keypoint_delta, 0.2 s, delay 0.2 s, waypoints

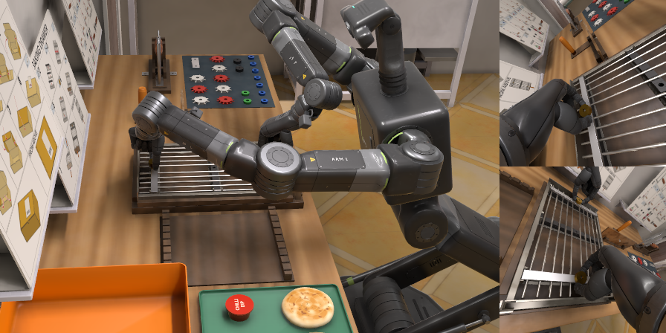R 104 920 1472, 0 100 0, -96 0 28, 13, tips 13 27 124, 15 66 126, 7 44 65, -9 40 58, -21 40 53. L -193 919 1436, 0 100 0, 28 0 -96, 12, tips 16 -27 124, 15 -66 125, 7 -43 66, -9 -39 59, -21 -39 53. Base. Camera 1803, 3 54 84, 100 -5 0

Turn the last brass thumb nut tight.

R501500500507499525494499476t501494500i500507499m500499503r500500502l501499502 L500500500521499508477499490t500504500i500496500m500500501r499500500l501500500 B500500500
